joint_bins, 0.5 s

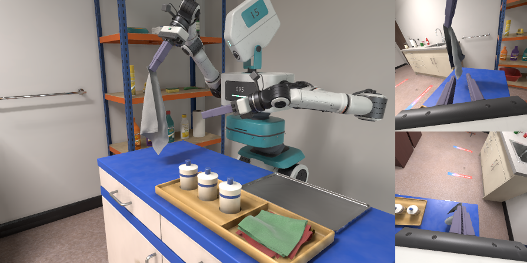R joints 136 -3 -101 49 -79 95 -131, 584 -21 381, 56 -14 -81, -6 -99 13, 2. L joints 79 82 -72 120 -41 35 -49, 467 154 219, 42 -86 -29, -90 -44 -1, 33. Torso joints 219. Base. Camera 1114 934 404, -59 -77 -24, -79 61 -1

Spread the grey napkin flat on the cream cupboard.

128 128 128 128 128 128 128 0 103 129 135 144 170 80 83 60 128 128 128 128
